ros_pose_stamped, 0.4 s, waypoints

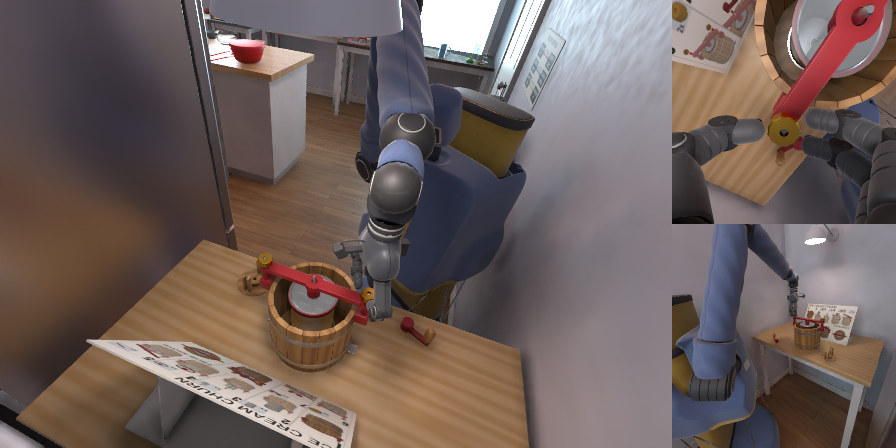R 514 303 220, 1 1 -100, -39 -92 -1, 37, tips 0 -30 158, 15 29 160, -15 29 160. Base. Camera 810 577 738, -44 -62 -65, -85 52 8
pose: {position: {x: 0.5142, y: 0.3032, z: 0.2196}, orientation: {x: -0.980, y: 0.196, z: -0.005, w: 0.004}}
gripper: {position: 0.0370}
thumb: {thumb_x: 0.0000, thumb_y: -0.0305, thumb_z: 0.1583}
index: {index_x: 0.0152, index_y: 0.0289, index_z: 0.1600}
middle: {middle_x: -0.0152, middle_y: 0.0290, middle_z: 0.1597}
base: {forward: 0.0000, left: 0.0000, turn_left: 0.000}

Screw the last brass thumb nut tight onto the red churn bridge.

pose: {position: {x: 0.5147, y: 0.3036, z: 0.2196}, orientation: {x: -0.986, y: -0.168, z: -0.003, w: 0.005}}
gripper: {position: 0.0177}
thumb: {thumb_x: 0.0000, thumb_y: -0.0229, thumb_z: 0.1584}
index: {index_x: 0.0152, index_y: 0.0218, index_z: 0.1601}
middle: {middle_x: -0.0152, middle_y: 0.0218, middle_z: 0.1598}
base: {forward: -0.0001, left: 0.0000, turn_left: 0.000}
